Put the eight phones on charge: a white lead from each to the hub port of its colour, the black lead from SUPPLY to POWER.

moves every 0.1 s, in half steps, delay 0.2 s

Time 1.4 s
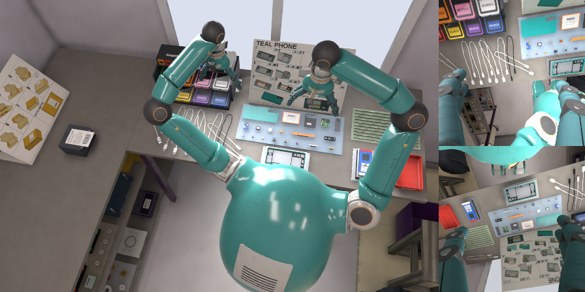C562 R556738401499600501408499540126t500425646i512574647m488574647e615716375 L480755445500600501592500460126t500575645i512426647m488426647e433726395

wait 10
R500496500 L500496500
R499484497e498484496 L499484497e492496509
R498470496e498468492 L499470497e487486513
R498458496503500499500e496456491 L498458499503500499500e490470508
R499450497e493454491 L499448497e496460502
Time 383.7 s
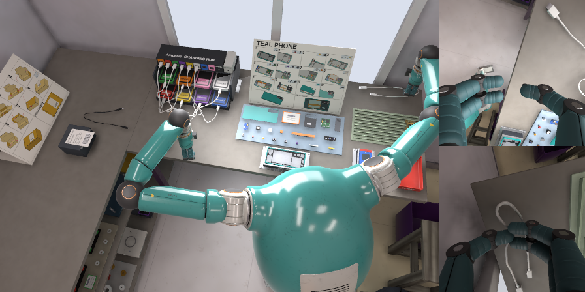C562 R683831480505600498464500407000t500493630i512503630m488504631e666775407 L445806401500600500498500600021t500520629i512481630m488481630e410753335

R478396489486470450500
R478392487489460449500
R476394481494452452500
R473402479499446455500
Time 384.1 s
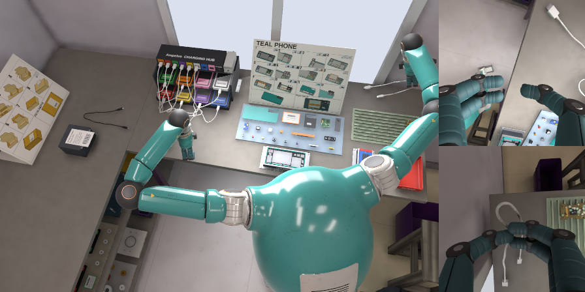C562 R680810478540592494482501402000t500494630i512503630m488504631e666767408 L445807401500600500498500600021t500520629i512481630m488481630e410753335

R469410474502442462500
R462420470506440466500
R461440467508436475500
R461458467507432481500
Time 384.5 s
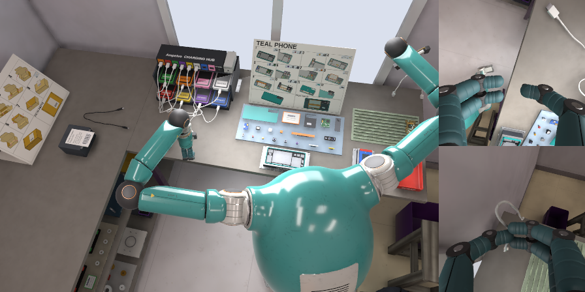C562 R674788473566574517524501403000t500494630i512503630m488504631e671757401 L445806401500600500498500600021t500520629i512481630m488481630e410753335

R465472470508430486500
R468482472509430489500
R470490473509430493500e497408368
R470492473509430496500e486422368
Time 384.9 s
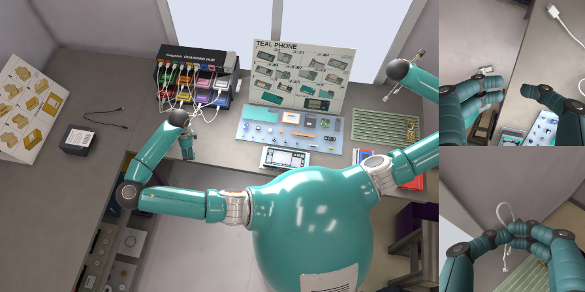C562 R666779467558561555569500427000t500494630i512503630m488504631e678742380 L445806401500600500498500600021t500520629i512481630m488481630e410753335

R471492474510430499500e478442377
R469494474510428499500e475460390
R466494475509428501500e474472410
R464496474508432502500e472476437
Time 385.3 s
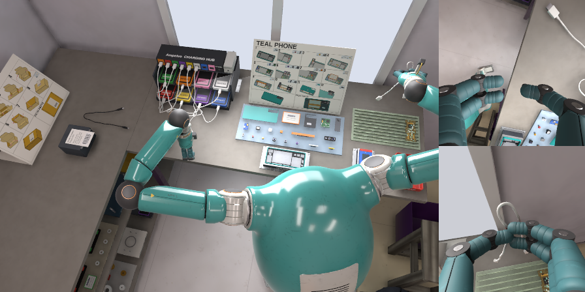C562 R658777462524554581596499472000t500494630i512503630m488504631e676725353 L445806401500600500498500600021t500520629i512481630m488481630e410753335

R469492482505452503500e481484465
R478492489506472501500e496500484
R485496494504480500500e513520487
R484498492502482501500e523536486
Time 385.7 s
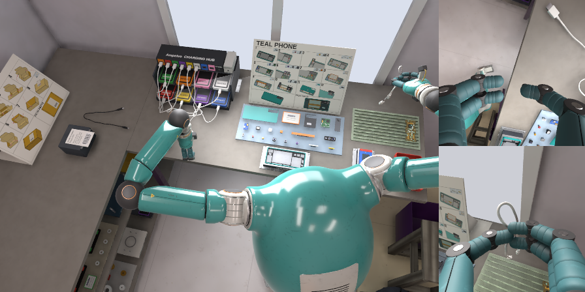C562 R650776457488549586599500514000t500494630i512503630m488504631e671721338 L445806401500600500498500600021t500520629i512481630m488481630e410753335

R482498491502482501500e530554485
R480498490500480500500e532566486
R477498491500480500500
R472500488502476501500
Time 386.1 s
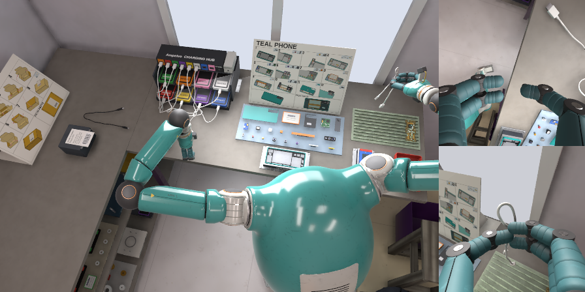C562 R647775455476547585596500527000t500494630i512503630m488504631e675728335 L445806401500600500498500600021t500520629i512481630m488481630e410753335

R456498481504462500500e524570498
R437496474503448502500e524572510
R417496467505438503500
R401498462505434503500
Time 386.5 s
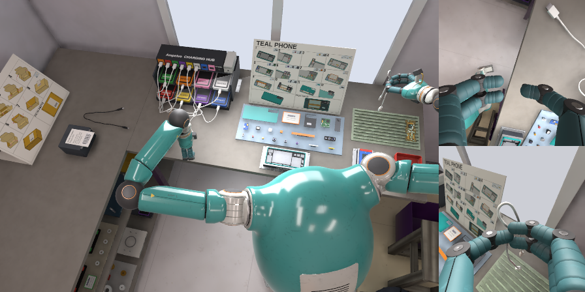C562 R638775451457546578587500549000t500494630i512503630m488504631e680743333 L445806401500600500498500600021t500520629i512481630m488481630e410753335

R395498461502436504500
R394498462502440504500
R394500462502448504500
R394500460501456503500
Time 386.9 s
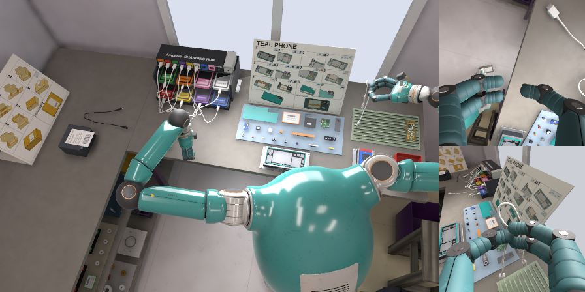C562 R616774443424542549555500584000t500493630i512503630m488503631e685755342 L445806401500600500498500600021t500520629i512481630m488481630e410753335

R392500459502462501500
R389500459500466500500
R391500460500468500500
R391502460500470500500
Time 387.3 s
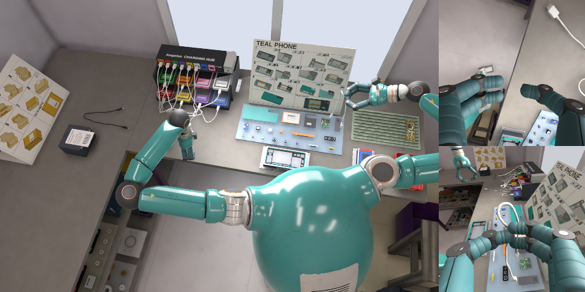C562 R592774433412541523525500597000t500493630i512503630m488503631e685753356 L445806401500600500498500600021t500520629i512481630m488481630e410753335

R393502461499472502500
R391500460499474502500
R389502459500476500500
R389502459500478500500e436452599
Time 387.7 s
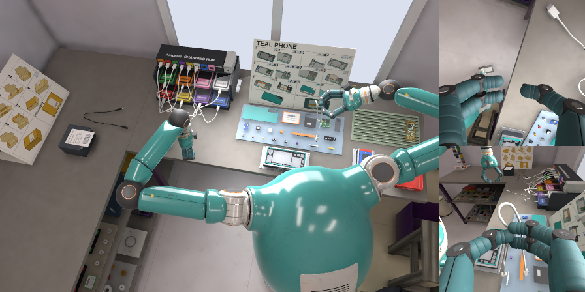C562 R567774424409541502502500600000t500493630i512503630m488503631e681745375 L445806401500600500498500600021t500520629i512481630m488481630e410753335

R391502460500482500500
R395502461500486500500e421472590
R405502464499490502500e425486579
R419500468501494503500
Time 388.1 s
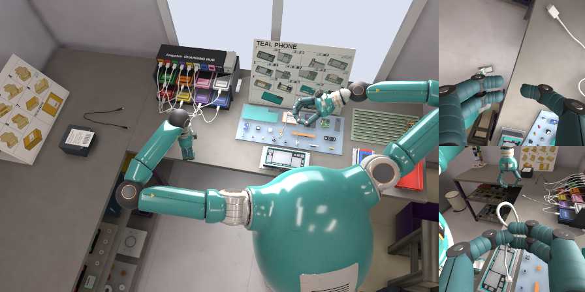C562 R543775415410542488487500599000t500493630i512503630m488503631e667735397 L445806401500600500498500600021t500520629i512481630m488481630e410753335

R440500476
R458500484
R477500491500500500500
R492500498
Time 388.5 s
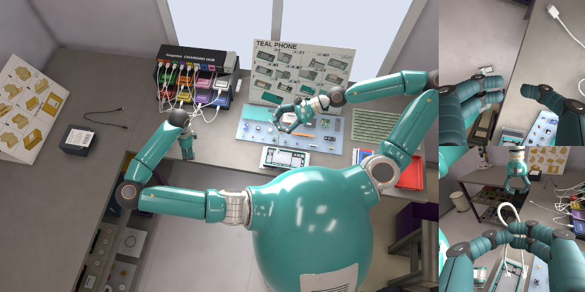C562 R526775409410541484483500598000t500493630i512503630m488503631e652731411 L445806401500600500498500600021t500520629i512481630m488481630e410753335

hold
hold
hold
hold
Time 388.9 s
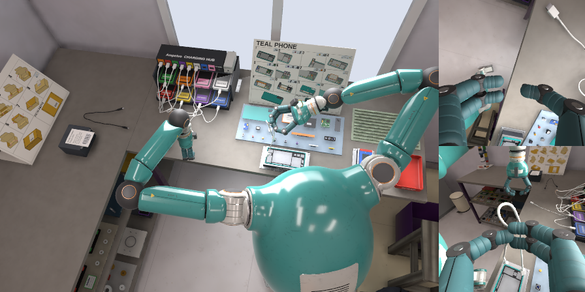C562 R524775408410541484483500599000t500493630i512503630m488503631e648729413 L445806401500600500498500600021t500520629i512481630m488481630e410753335

hold
R501490498e503500499 L500490500e500500500
R499472497502500501500e508494498 L500470500502500501500e498494499
R500454496503500502500e509488496 L500454500e498486499
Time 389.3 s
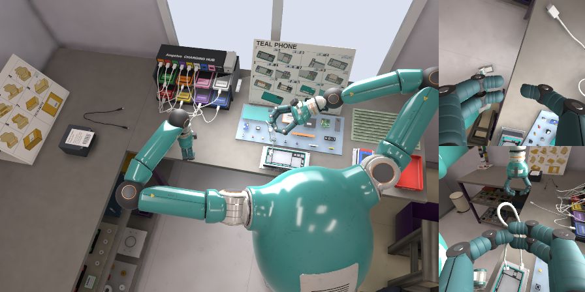C562 R525775408410541484483500598000t500493630i512503630m488503631e648729413 L445806401500600500498500600021t500520629i512481630m488481630e410753335

R502442497e511486493 L500444500503500499500e500480500
R501446498503500499500e510492494 L500446500503500499500e503480499
R500462500e505498496 L500460500e503486499
R498466499e503500495 L500466500e503486502
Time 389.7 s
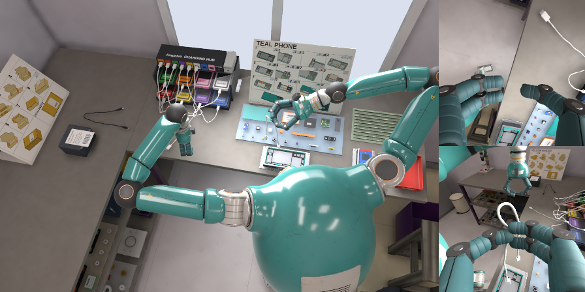C562 R525763407410540485483498598000t500493630i512503630m488503631e651727411 L445795401500600503498497600021t500520629i512481630m488481630e410750334

R500464500e505506491 L500466500e506482501
R500472500497500501500e502522492 L501472498e510486503
R500484504496500500500e499540490 L502484501497500501500e511492504
R498502508494500499500e496554495 L501504503496500500500e512500507
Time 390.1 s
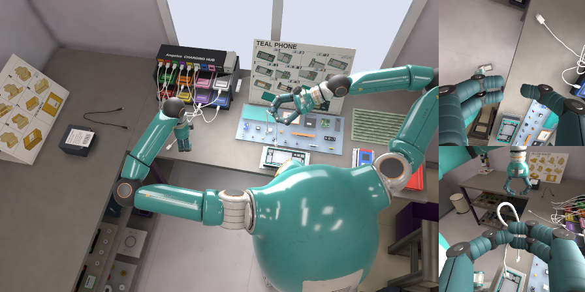C562 R525755407410541485483497598000t500493630i512503630m488503631e652726410 L445787401500600503498497600021t500520629i512481630m488481630e411746334

R499512506e497542501 L501512503496500500500
hold
hold
hold
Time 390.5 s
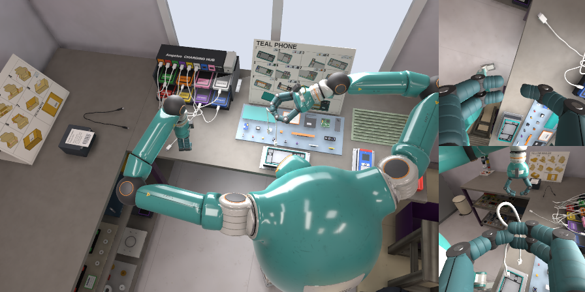C562 R524756408410541484483501598000t500493630i512503630m488503631e651736409 L445787401500600499498501600021t500520629i512481630m488481630e413745336

hold
B500501500
B501503498
B502507496
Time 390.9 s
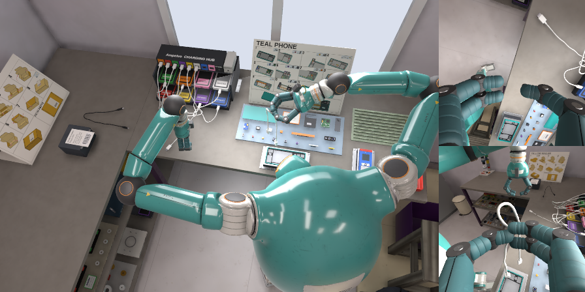C562 R524755408410541484483500598000t500493630i512503630m488503631e651736409 L445787401500600500498500600021t500520629i512481630m488481630e413745336

B502511493
B503514491
R498498499 B504517489
B505520487
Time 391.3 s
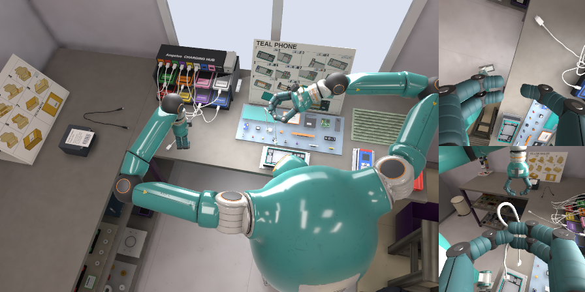C562 R522755409410541485484500599000t500493630i512503630m488503631e649736408 L443787403500600500500500600021t500520629i512481630m488481630e410745337

B506524485
B507526484
B507529482
B507531481
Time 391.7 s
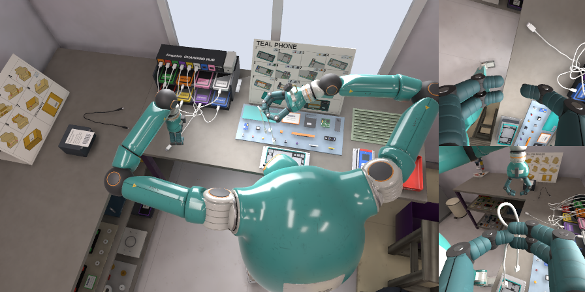C562 R516755411409541489488500599000t500493630i512503630m488503631e644736404 L436786408500600500504500600021t500520629i512481630m488481630e402745343

B508533479
L498500499 B509535478
B509536477
B509537477
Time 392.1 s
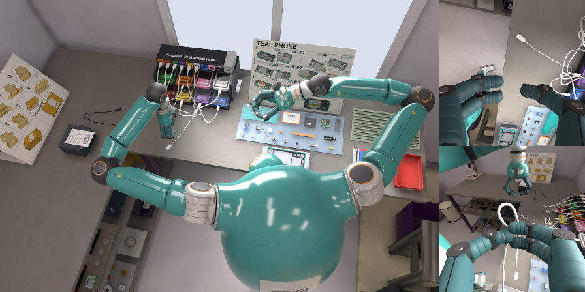C562 R507755413409541495494500600000t500493630i512503630m488503631e634736400 L427786415500600500510500600021t500520629i512481630m488481630e390745353

B510537477
B510538476
B510538476
B509538476
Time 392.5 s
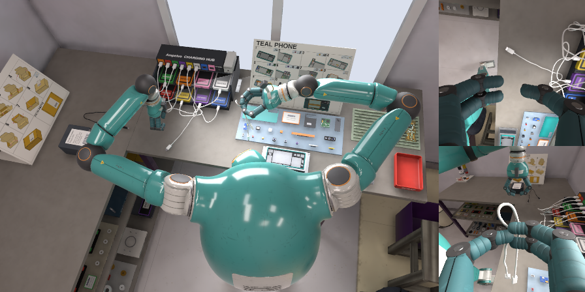C562 R497755417409541501501500600000t500493630i512503630m488503631e623736395 L417786425500600500517500599021t500520629i512481630m488481630e376745365

B509538476
B509537477
B509535478
B509533479
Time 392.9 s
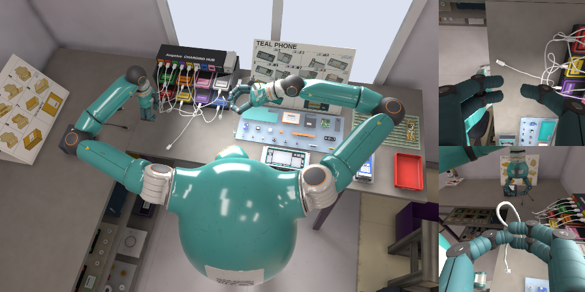C562 R487755422409541508509500600000t500493630i512503630m488503631e611736390 L408786436500600500524500597021t500520629i512481630m488481630e362745379

B508531481
B507529482
B506526483
B506524485
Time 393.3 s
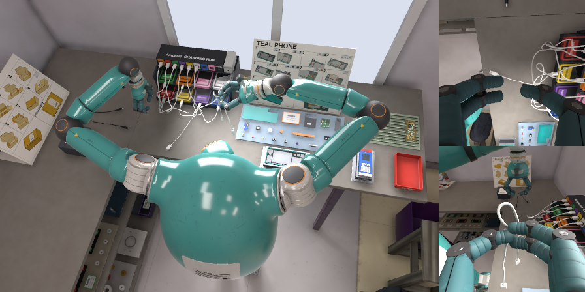C562 R478755427410541514515500599000t500493630i512503630m488503631e600736388 L400787446500600500530500595021t500520629i512481630m488481630e351745393

B505521487
B504518489
B503515491
B503511493
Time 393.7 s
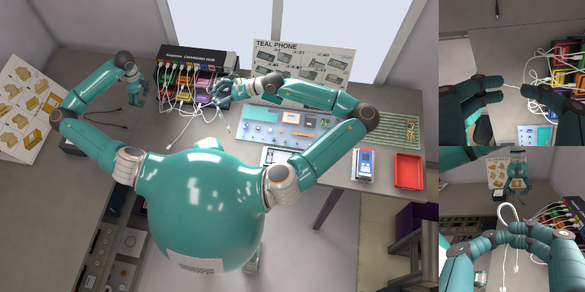C562 R472755431410541518519500598000t500493630i512503630m488503631e592735386 L395787453500600500534500594021t500520629i512481630m488481630e343745403

B502508495
B501504497
hold
hold
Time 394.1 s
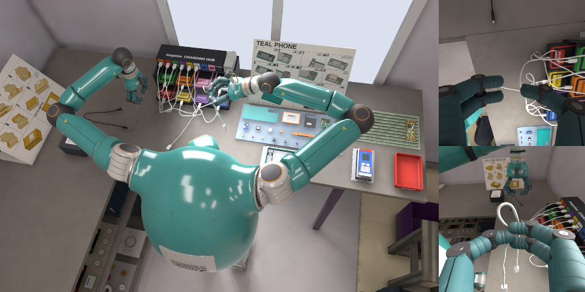C562 R470755433411541519521500598000t500493630i512503630m488503631e588735385 L393787456500600500536500593021t500520629i512481630m488481630e339745407

hold
hold
hold
hold
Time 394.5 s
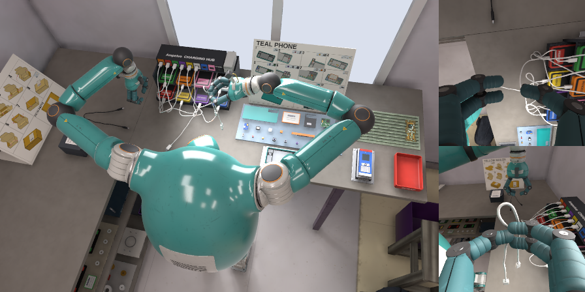C562 R470755433411541520521500598000t500493630i512503630m488503631e588735385 L394786456500600500536500593021t500520629i512481630m488481630e339745408

hold
hold
hold
hold
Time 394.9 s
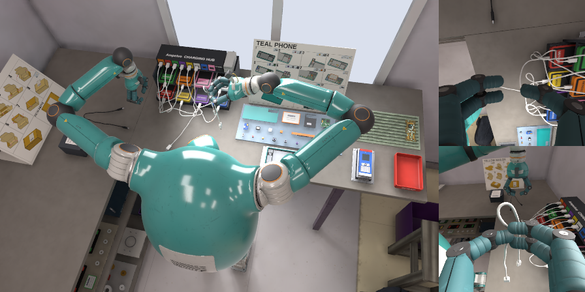C562 R470755433411541520521500598000t500493630i512503630m488503631e588735385 L394786456500600500536500593021t500520629i512481630m488481630e339745408

hold
hold
hold
hold
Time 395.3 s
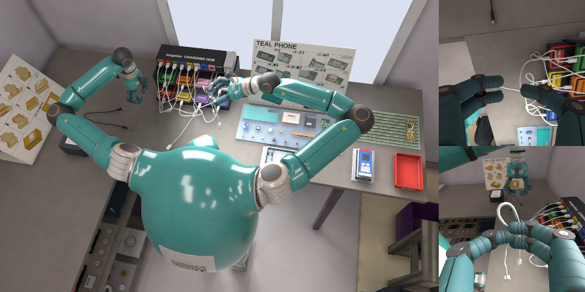C562 R470755433411541520521500598000t500493630i512503630m488503631e588735385 L393786456500600500536500593021t500520629i512481630m488481630e339745408

hold
hold
R506516494
R512536488500502500500
R517558482498506499500
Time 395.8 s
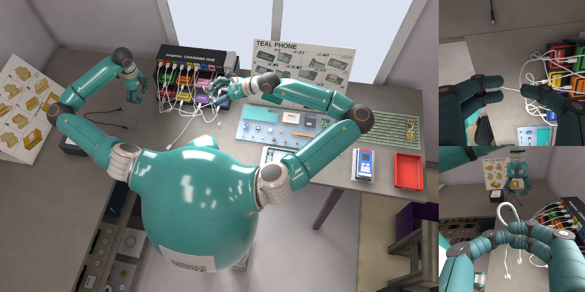C562 R470755433411541520521500598000t500493630i512503630m488503631e588735385 L393786456500600500536500593021t500520629i512481630m488481630e339745408

R522574476499506497500
R524582472500506496500
R525586473499506495500e514508476
R516588477497506493500e506504490
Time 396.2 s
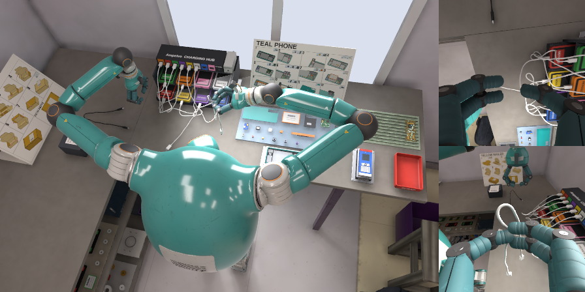C562 R474767429412542522524500597000t500493630i512503630m488503631e591739381 L394786456500600500536500593021t500520629i512481630m488481630e339745408

R506590482496506491500e497514505
R492580490495506485500e487540522
R479572499493508480500e479558534
R470566508491508472500
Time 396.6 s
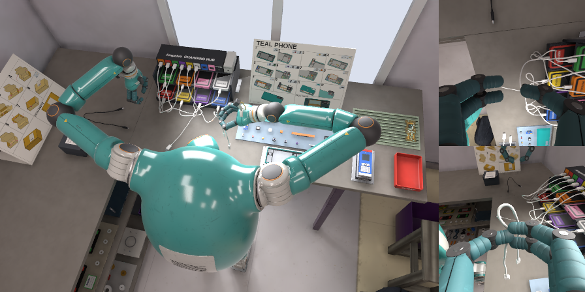C562 R477786424415546526529500596000t500493630i512503630m488503631e592742378 L394786456500600500536500593021t500520629i512481630m488481630e339745408

R460568513489510461500
R450574517485510451500
R447574519483506450500
R445574521482502452500
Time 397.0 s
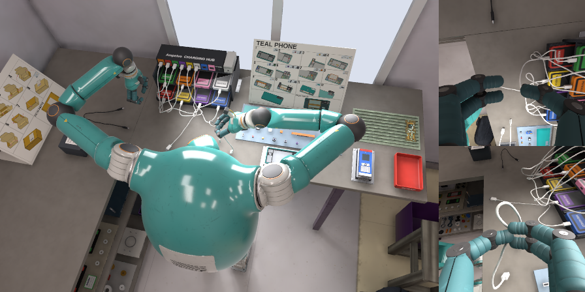C562 R471803425429565526535501594000t500493630i512503630m488503631e584753390 L394786456500600500536500593021t500520629i512481630m488481630e339745408

R448574520483502455500
R445572521484500456500
R443572522483500455500
R445570521483500457500
